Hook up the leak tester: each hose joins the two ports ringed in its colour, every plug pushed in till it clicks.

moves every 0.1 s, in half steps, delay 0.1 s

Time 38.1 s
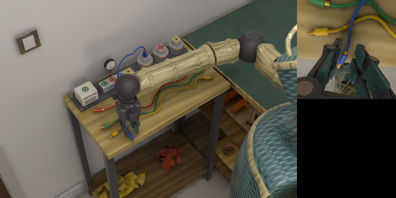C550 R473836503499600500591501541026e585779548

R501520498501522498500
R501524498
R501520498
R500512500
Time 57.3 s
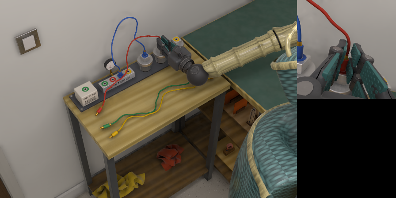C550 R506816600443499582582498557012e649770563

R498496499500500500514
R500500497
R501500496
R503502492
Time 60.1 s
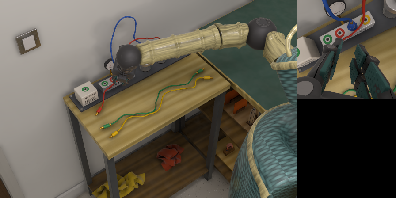C550 R462817550483589541596525487026e592767553

R445516460475524490500
R448524462476524489500
R453532469477524490500
R459538471479526491500
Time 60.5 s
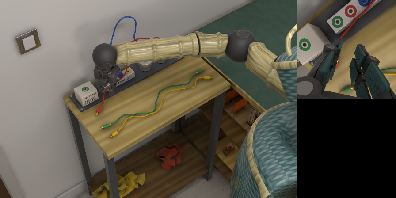C550 R450821541497597525593512466026e574772543

R467542477483524492500
R476542482488520493500
R484534488492514497500
R491524493496508499500
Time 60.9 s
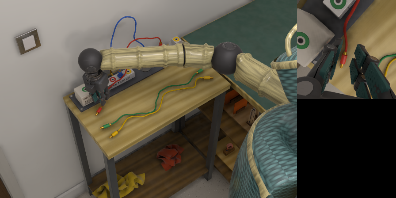C550 R444830536506599512586501450026e562778533

R497514498
hold
hold
R501498498
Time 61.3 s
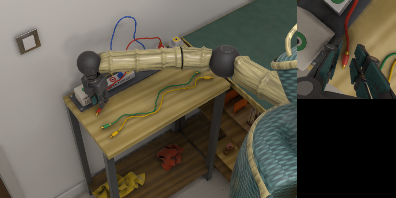C550 R443833536506599511585500448026e560780532

hold
R500504500497498500500
R501508498493496502500
R501510498494494505500
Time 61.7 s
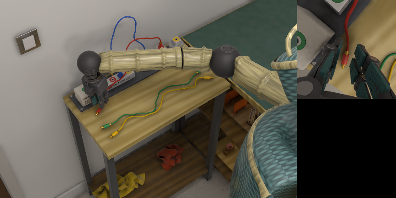C550 R443833536506599509586500449026e560780532

R504510498494494505500
R504512498492494504500
R501512498
R500512500
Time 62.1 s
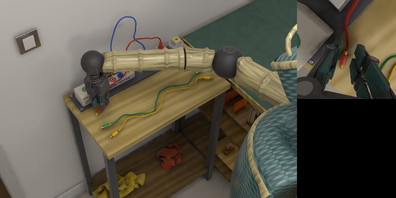C550 R443836535502600504588500452026e563783533

R500510500
R500510500
R502510501
R502510501
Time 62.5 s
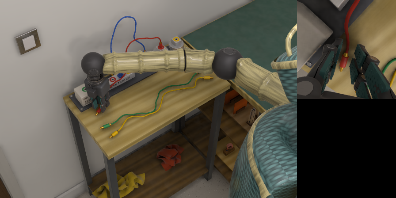C550 R443838535502600504588500452026e563784533

R500510500
R500510500
R500500500
hold
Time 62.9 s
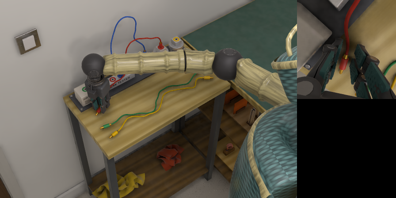C550 R444840536502600505588501452026e563785533

hold
hold
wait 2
R501500498500500500474
hold
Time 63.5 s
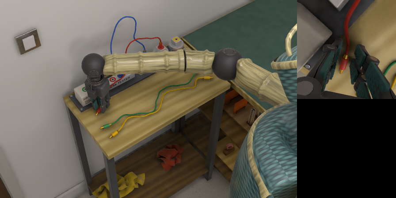C550 R443839536502600504588500452026e563785533

hold
hold
hold
hold
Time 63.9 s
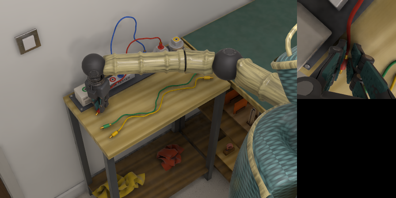C550 R444840536502600504588500452012e563785533

hold
R500486500500498500500
R500470500503496500500
R503458502509494502500
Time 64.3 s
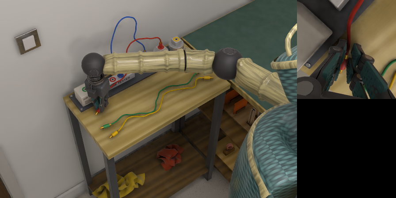C550 R444838536502600505588500453012e563785533

R505454504514492501500
R508454503522488502500
R508456503527484501500
R509458505530482500500
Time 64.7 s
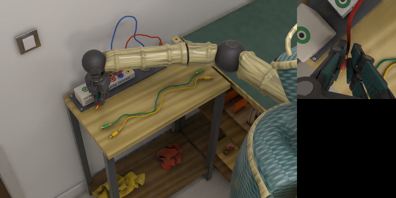C550 R445828536500598518592507461012e565778536

R511460509532482502500
R516466512532482502500
R520472513532482502500
R523478516532482502500
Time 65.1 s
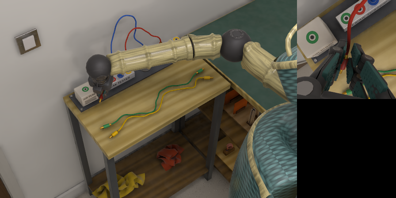C550 R447820538495591540596516476012e568768539

R527482521532482502500
R528486522532482502500
R528488522532482502500
R530490520532482502500
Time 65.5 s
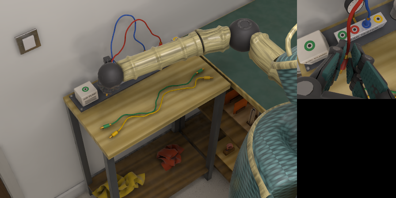C550 R453816543486579560598521495012e575760543

R530488520532482502500
R530488520532482502500
R530488520532482502500
R527492521532482502500
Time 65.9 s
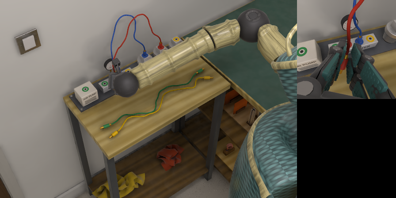C550 R460814548476562575597521514012e582753547

R522494520532482502500
R514502518532482502500
R505506519532482502500
R497512518532482502500
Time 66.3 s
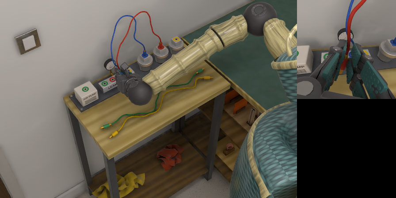C550 R464813552464542583593517532012e588747549

R489516517532482502500
R487516517532482502500
R487516517532482502500
R487518517529484502500
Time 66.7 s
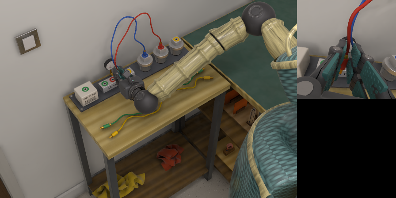C550 R461816556452521585588508547012e586747549

R487518517526486502500
R484514521519488502500
R483512522513492500500
R486508522507496501500
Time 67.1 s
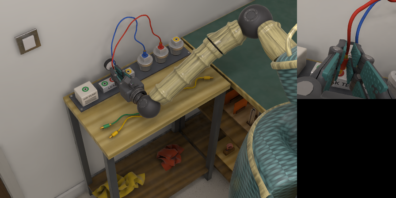C550 R458819561444505582583500556012e584749548

R488504516
R493502509
hold
hold
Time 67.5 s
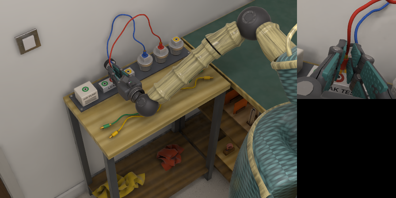C550 R456820564443503582582499557012e583750547

hold
hold
hold
hold
hold
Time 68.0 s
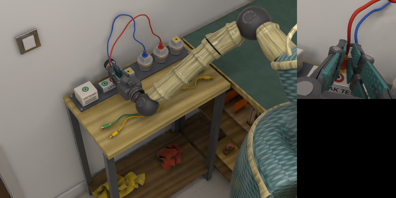C550 R456820563443504582582499557012e583750547

hold
R498506499
R498510499
R498510499
R500508500
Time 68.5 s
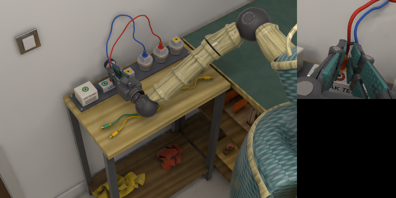C550 R455822563443504582582499557012e582751547

R501508498
R498510499
R498512499
R500512500
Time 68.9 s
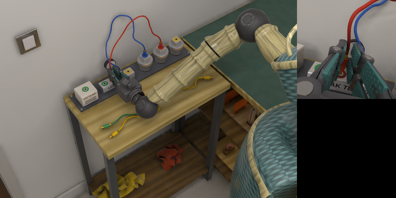C550 R455824563443503582582499557012e582753547

R501510498
Re497496498
hold
R500506500
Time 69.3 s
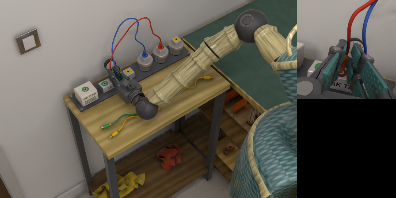C550 R455824563443502582582499557012e581753547

hold
hold
hold
R500512500
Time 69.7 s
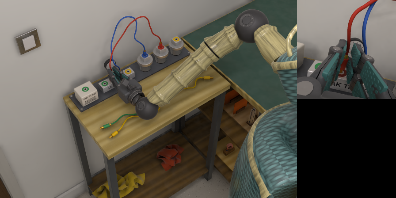C550 R455824563443503582582499557012e581753547

R500516500
R500524500
R500532500
R500534500
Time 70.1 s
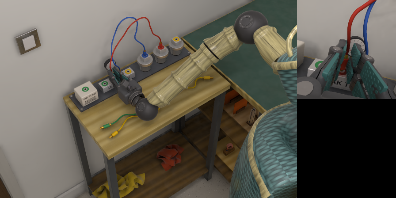C550 R455826563443501582582499557012e581754547

R500538500495498496500
R499540502
R499536502
R499514502
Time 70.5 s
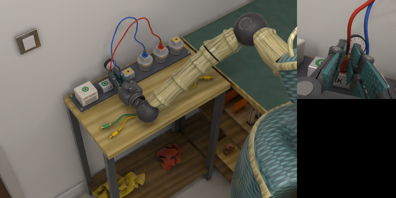C550 R456827563442499582582499558012e580756546

R499494502
R500490500
hold
hold
